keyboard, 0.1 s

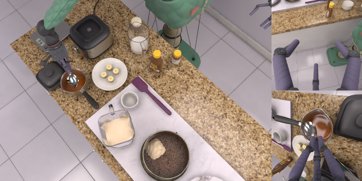R -397 1099 544, 18 90 -40, -98 22 4, 11. L 561 1025 741, -66 62 -42, -70 -32 63, 102. Camera 1223, -4 93 36, 100 5 0

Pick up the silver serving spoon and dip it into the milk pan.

R> f10 s2 i1 j1 x4
